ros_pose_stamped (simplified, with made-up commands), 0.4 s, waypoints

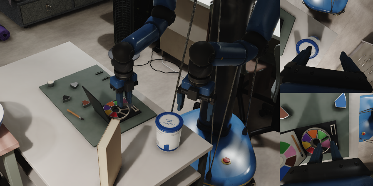R 441 -210 52, 0 0 -100, -92 40 0, 29. L 488 95 168, 0 0 -100, 0 100 0, 94. Base. Camera 1441 425 1004, -69 -39 -61, -50 87 1
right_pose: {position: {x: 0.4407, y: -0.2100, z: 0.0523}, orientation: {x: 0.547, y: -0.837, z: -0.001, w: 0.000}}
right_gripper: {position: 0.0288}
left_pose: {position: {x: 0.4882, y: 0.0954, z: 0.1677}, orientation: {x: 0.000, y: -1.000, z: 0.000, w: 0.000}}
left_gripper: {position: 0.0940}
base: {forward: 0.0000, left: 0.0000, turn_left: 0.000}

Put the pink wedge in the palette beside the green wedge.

right_pose: {position: {x: 0.4417, y: -0.2097, z: 0.0491}, orientation: {x: 0.550, y: -0.835, z: 0.000, w: 0.001}}
right_gripper: {position: 0.0238}
left_pose: {position: {x: 0.4882, y: 0.0952, z: 0.1678}, orientation: {x: 0.000, y: -1.000, z: 0.000, w: 0.000}}
base: {forward: 0.0001, left: 0.0001, turn_left: 0.001}
